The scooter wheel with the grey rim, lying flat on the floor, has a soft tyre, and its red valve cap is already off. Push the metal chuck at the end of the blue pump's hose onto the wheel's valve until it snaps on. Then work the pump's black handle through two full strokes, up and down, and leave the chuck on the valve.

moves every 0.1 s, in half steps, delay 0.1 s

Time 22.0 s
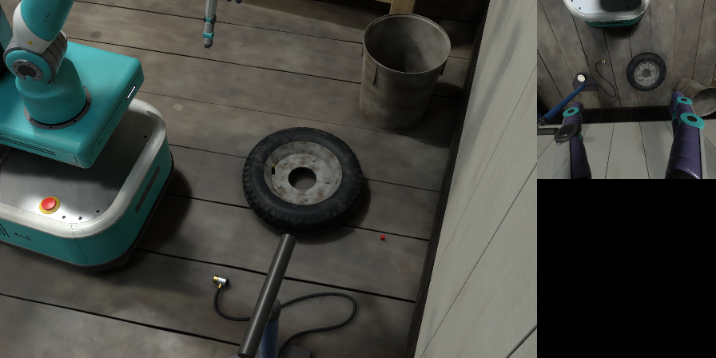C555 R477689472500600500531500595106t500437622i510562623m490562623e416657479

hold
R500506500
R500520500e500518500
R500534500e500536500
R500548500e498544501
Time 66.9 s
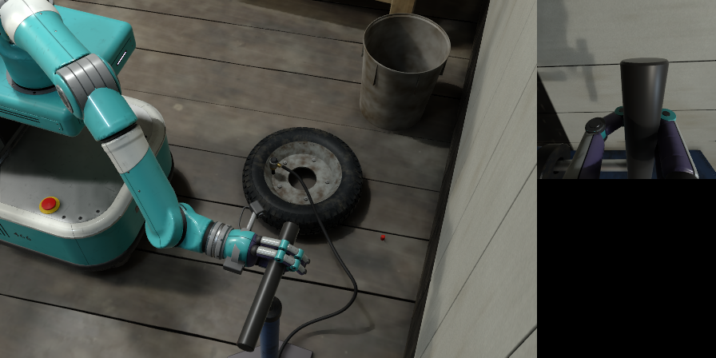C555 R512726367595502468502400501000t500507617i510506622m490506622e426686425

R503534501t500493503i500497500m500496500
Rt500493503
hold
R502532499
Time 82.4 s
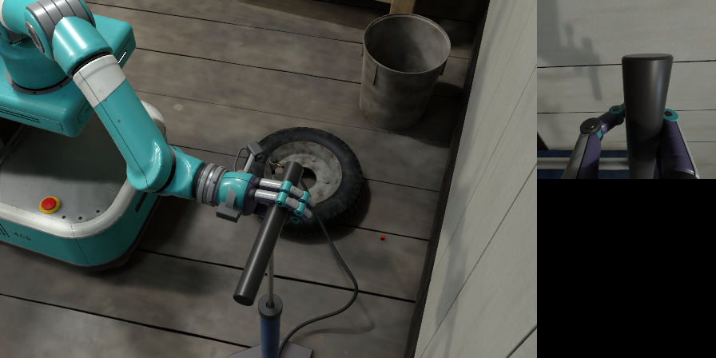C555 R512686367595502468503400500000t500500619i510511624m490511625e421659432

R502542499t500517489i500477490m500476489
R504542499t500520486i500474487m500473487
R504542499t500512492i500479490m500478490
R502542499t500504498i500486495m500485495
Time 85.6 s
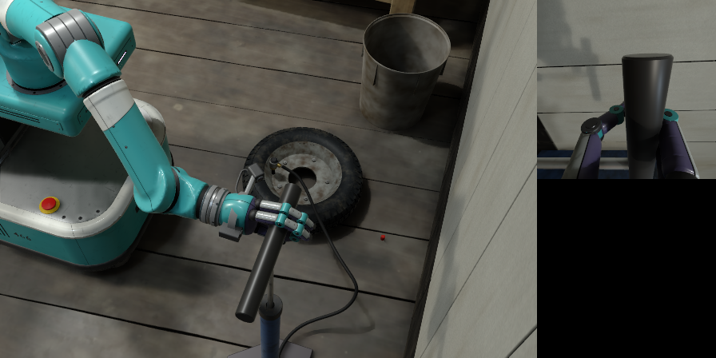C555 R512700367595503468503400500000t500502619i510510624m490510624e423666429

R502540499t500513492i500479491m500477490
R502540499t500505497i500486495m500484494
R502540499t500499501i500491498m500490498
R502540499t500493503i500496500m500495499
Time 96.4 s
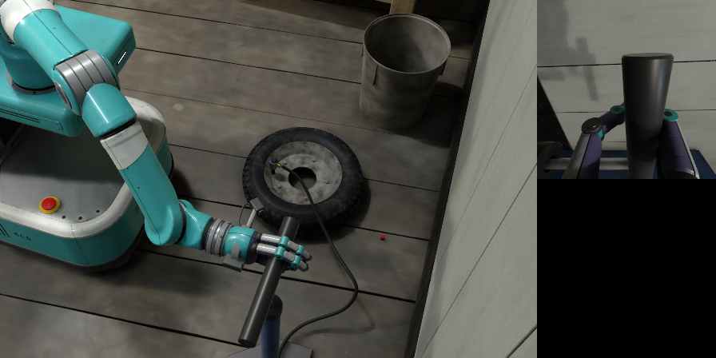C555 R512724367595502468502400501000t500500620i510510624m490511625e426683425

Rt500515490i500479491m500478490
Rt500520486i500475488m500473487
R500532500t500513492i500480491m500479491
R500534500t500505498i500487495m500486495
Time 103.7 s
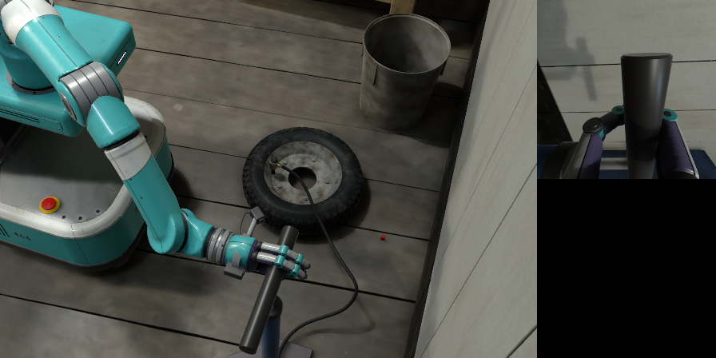C555 R512731367595502468502400501000t500506617i510506622m490507623e427690425

R501532502t500507496i500485494m500484493
Rt500499500i500491498m500490497
Rt500494503i500496500m500495500
R500532500t500494503i500497500m500495500
Rt500495502i500496499
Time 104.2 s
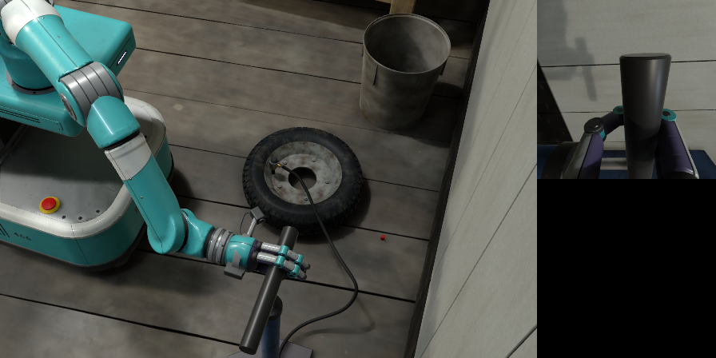C555 R512731367595502468502400500000t500505618i510507623m490507623e427690425

R500532500m500493498
Rt500498501
Rt500508496i500485495m500484494
Rt500517489i500478490m500477489
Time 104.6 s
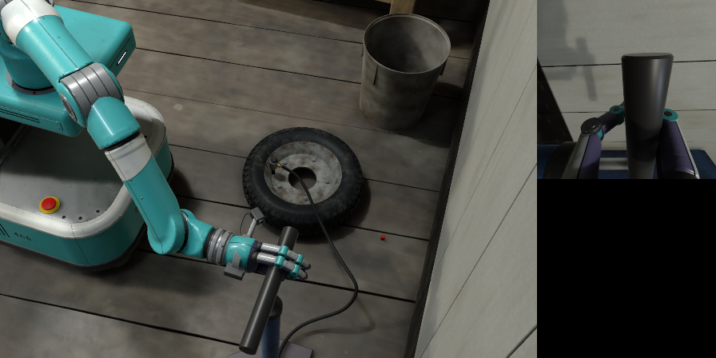C555 R512732367595502468502400501000t500500620i510510624m490510625e427690425

R501532502t500520486i500475488m500474487
Rt500511493i500482492m500481492
Rt500503498i500488495m500487495
Rt500496502i500494499m500493499
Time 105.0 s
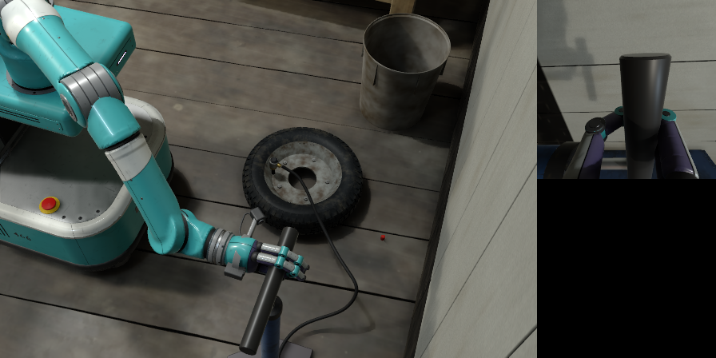C555 R512732367595502468502400501000t500507617i510506622m490506622e427690425

R500532500t500493503i500497500m500496500
hold
hold
Rm500492498
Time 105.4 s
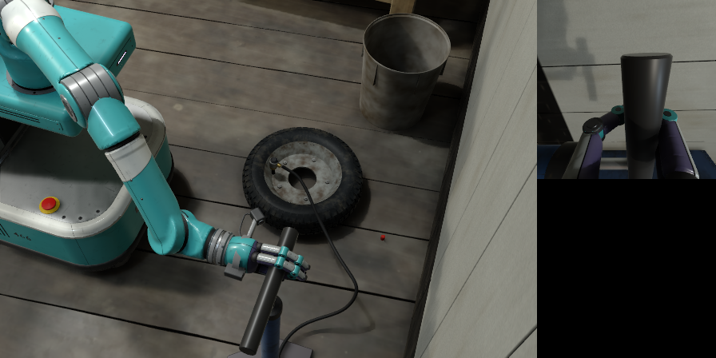C555 R512732367595502468502400501000t500502619i510509624m490509624e427691425

Rt500507496i500486495m500484494
R500530500t500517489i500478490m500477489
Rt500520486i500475488m500474487
R501532502t500511493i500482492m500481492
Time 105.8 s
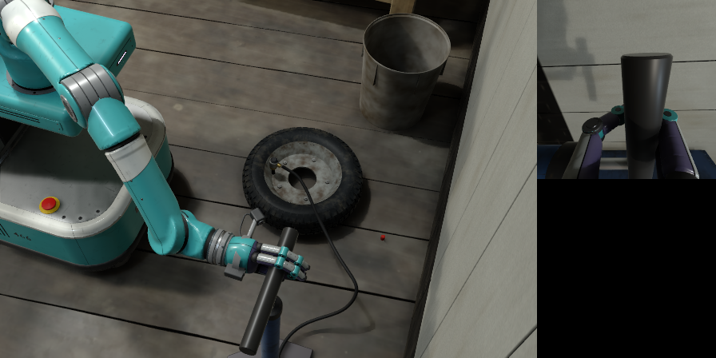C555 R512732367595502468502400501000t500506617i510507622m490506622e427691425

Rt500503499i500488496m500487496
Rt500497502i500494499m500493499
Rt500493503i500497500m500496500
hold
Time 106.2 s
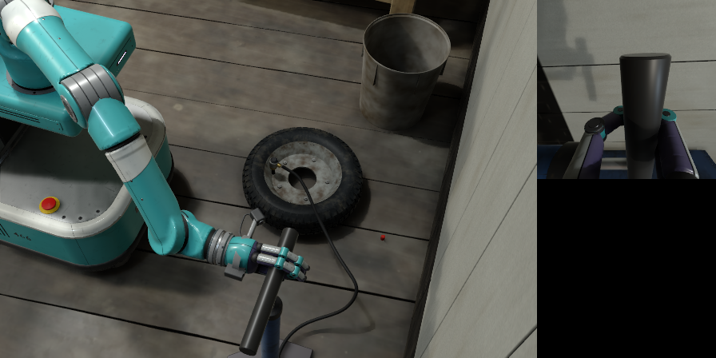C555 R512732367595502468502400500000t500504618i510508623m490508624e427691425

hold
R500530500m500492498
Rt500508496i500486495m500484494
Rt500517489i500478490m500477489
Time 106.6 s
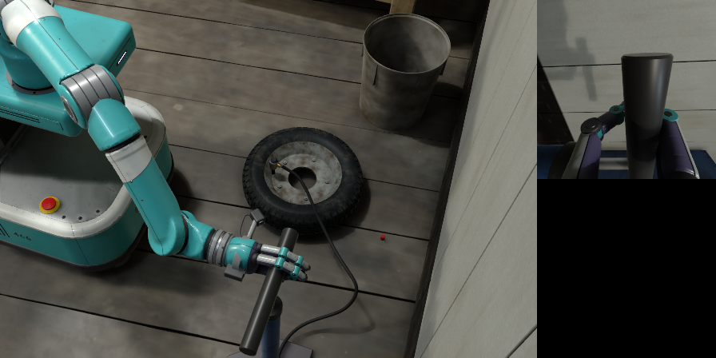C555 R512733367595502468502400500000t500500620i510510624m490510624e427691425

Rt500520486i500475488m500474487
Rt500511493i500482492m500481492
Rt500503498i500489496m500488496
Rt500497502i500494499m500493499
R501530502t500493503i500497500m500496500
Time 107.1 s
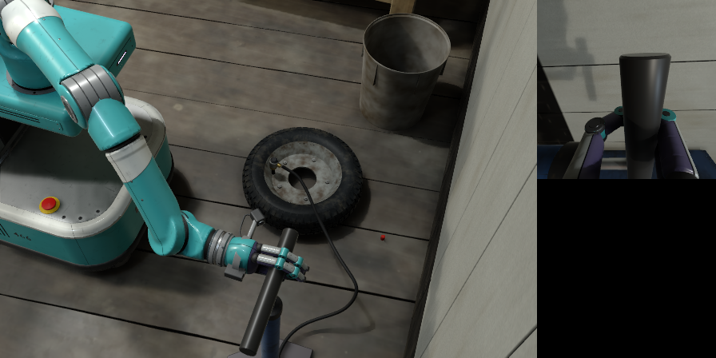C555 R512733367595502468502400501000t500506617i510506622m490506623e427691425

R501532502
hold
R500532500t500497501
Rt500507496i500486495m500485494
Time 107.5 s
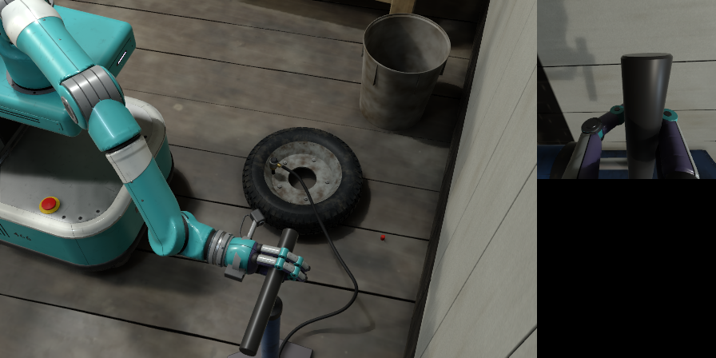C555 R512733367595502468502400500000t500501620i510510624m490510624e427692425

Rt500517489i500478490m500477489
Rt500520487i500475488m500474487
Rt500511494i500482492m500481492
R501532502t500503498i500488496m500488496
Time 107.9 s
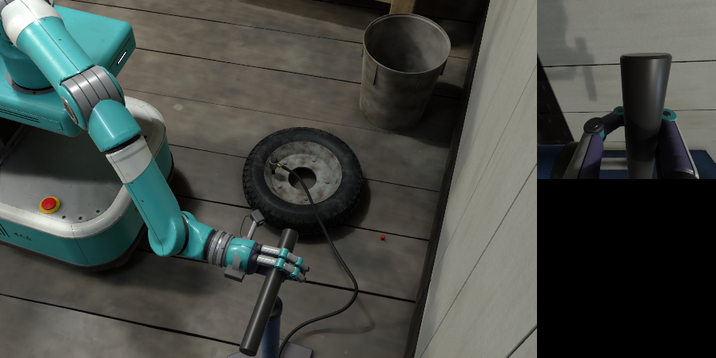C555 R512733366595502468502400501000t500507617i510506622m490506622e427692425

Rt500496502i500494499m500493499
Rt500493503i500497500m500496500
hold
R500532500
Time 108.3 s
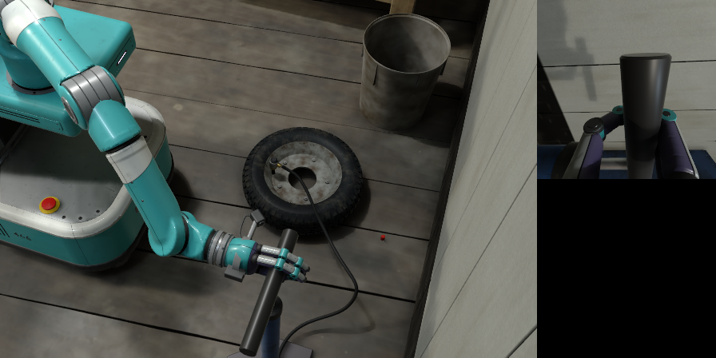C555 R512733367595502468502400500000t500504618i510508623m490508624e427692425

hold
Rt500507496i500486495m500485494
Rt500517489i500478490m500477489
Rt500520486i500475488m500474487
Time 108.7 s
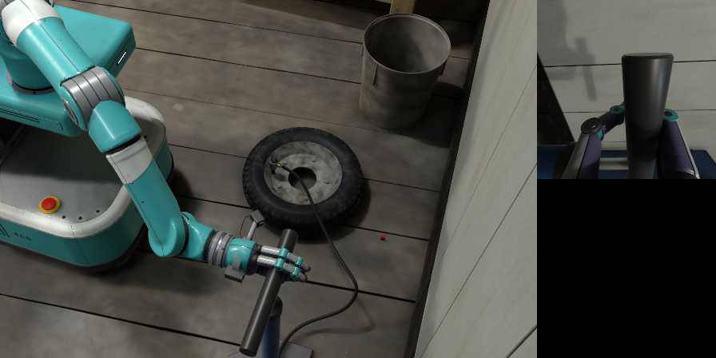C555 R512734366595502468502400501000t500501619i510510624m490510624e427692425

Rt500511493i500481492m500481492
Rt500503498i500488496m500488496
Rt500496502i500494499m500493499
Rt500493503i500497500m500496500
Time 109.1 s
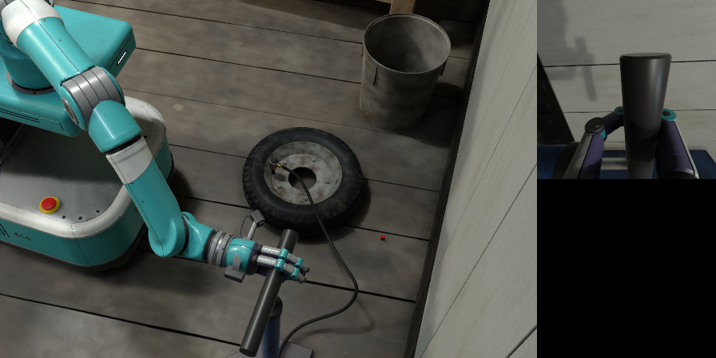C555 R512734366595502468502400501000t500506617i510507623m490506623e427692425

R501530502
R501528502t500495502
R501514502t500490503i500500499m500499500
R500500500t500480503i500510500m500509500
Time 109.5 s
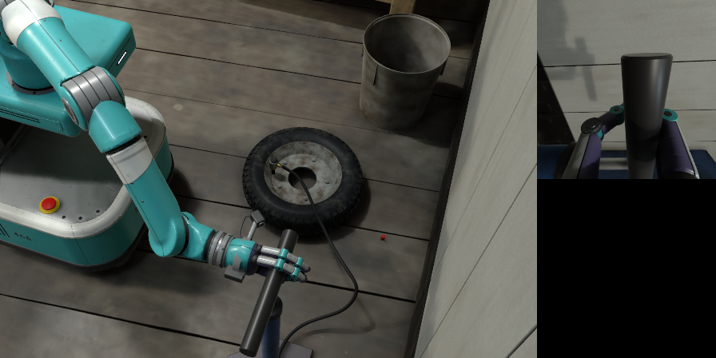C555 R512734367595502468502400500000t500500620i510510624m490510624e427692425

R502486499t500476502i500516500m500515499
R502476499t500492501i500500499m500499499
R501480502t500495500i500503500m500503499
Rt500490499i500509499m500509499
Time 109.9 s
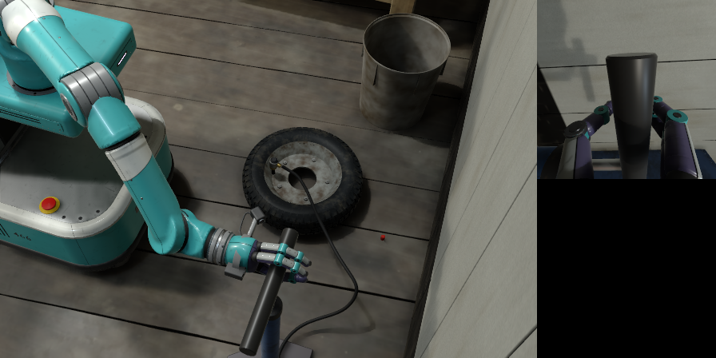C555 R512730366595501468501400500022t500481623i510518623m490517624e427689425

Rt500484500i500516500m500517500
Ri500514500m500514500
hold
hold
